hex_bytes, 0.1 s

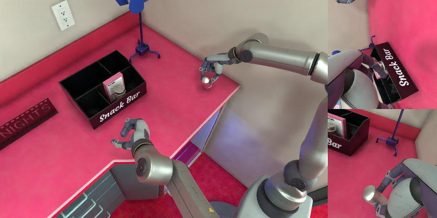R 214 731 637, -19 94 -27, -66 8 75, 0, tips 12 34 136, 24 69 137, 5 32 80, -11 28 71. L -125 680 340, -80 51 31, -44 -14 -89, 32, tips 16 -14 137, 26 -88 138, 6 -37 98, -11 -31 88. Camera 851, 3 84 55, 100 -3 0

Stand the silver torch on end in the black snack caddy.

7F08287B17E28B5884FFF800800800800800800800800800800800800800800800800800800B2F800800800800800800800800800800800800
